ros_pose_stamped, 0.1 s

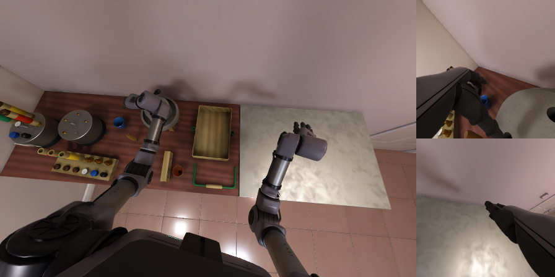R 504 -320 1088, 0 0 -100, 87 -49 0, 29, tips 55 104 74, 30 143 97, 5 154 102, -20 143 101, -44 120 89. L 515 491 1037, 4 23 -97, -17 -96 -23, 96, tips 15 12 123, 26 -105 124, 5 -107 125, -16 -107 122, -40 -102 103. Base. Camera 210 13 1722, 30 8 -95, 26 -97 0
right_pose: {position: {x: 0.5039, y: -0.3196, z: 1.0879}, orientation: {x: 0.864, y: 0.503, z: 0.001, w: 0.000}}
right_gripper: {position: 0.0293}
right_thumb: {thumb_x: 0.0554, thumb_y: 0.1038, thumb_z: 0.0744}
right_index: {index_x: 0.0302, index_y: 0.1428, index_z: 0.0973}
right_middle: {middle_x: 0.0050, middle_y: 0.1536, middle_z: 0.1016}
right_ring: {ring_x: -0.0198, ring_y: 0.1425, ring_z: 0.1006}
right_little: {little_x: -0.0437, little_y: 0.1196, little_z: 0.0886}
left_pose: {position: {x: 0.5147, y: 0.4909, z: 1.0368}, orientation: {x: -0.989, y: 0.086, z: -0.012, w: 0.117}}
left_gripper: {position: 0.0960}
left_thumb: {thumb_x: 0.0150, thumb_y: 0.0121, thumb_z: 0.1227}
left_index: {index_x: 0.0259, index_y: -0.1055, index_z: 0.1241}
left_middle: {middle_x: 0.0050, middle_y: -0.1067, middle_z: 0.1251}
left_ring: {ring_x: -0.0162, ring_y: -0.1068, ring_z: 0.1218}
left_little: {little_x: -0.0398, little_y: -0.1023, little_z: 0.1030}
base: {forward: 0.0000, left: 0.0000, turn_left: 0.000}

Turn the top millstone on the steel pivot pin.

right_pose: {position: {x: 0.5040, y: -0.3194, z: 1.0878}, orientation: {x: 0.864, y: 0.503, z: 0.002, w: 0.000}}
right_thumb: {thumb_x: 0.0555, thumb_y: 0.1038, thumb_z: 0.0743}
right_index: {index_x: 0.0303, index_y: 0.1427, index_z: 0.0975}
right_middle: {middle_x: 0.0050, middle_y: 0.1532, middle_z: 0.1019}
right_ring: {ring_x: -0.0198, ring_y: 0.1449, ring_z: 0.0973}
right_little: {little_x: -0.0443, little_y: 0.1221, little_z: 0.0853}
left_pose: {position: {x: 0.5142, y: 0.4929, z: 1.0318}, orientation: {x: -0.989, y: 0.085, z: -0.013, w: 0.120}}
left_thumb: {thumb_x: 0.0149, thumb_y: 0.0120, thumb_z: 0.1227}
left_index: {index_x: 0.0260, index_y: -0.1055, index_z: 0.1240}
left_middle: {middle_x: 0.0050, middle_y: -0.1063, middle_z: 0.1258}
left_ring: {ring_x: -0.0161, ring_y: -0.1066, ring_z: 0.1218}
left_little: {little_x: -0.0396, little_y: -0.1023, little_z: 0.1030}
